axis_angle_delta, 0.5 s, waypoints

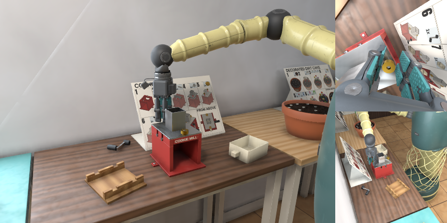R 749 13 160, -1 0 -100, 51 -86 0, 32. Base. Camera 57 620 469, 71 -64 -30, -67 -74 -1

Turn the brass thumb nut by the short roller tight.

position: -0.8 0.7 0.0; rotation: 0.01 0.00 1.00 37.7; gripper: 2.2
base: 0.0 0.0 0.0
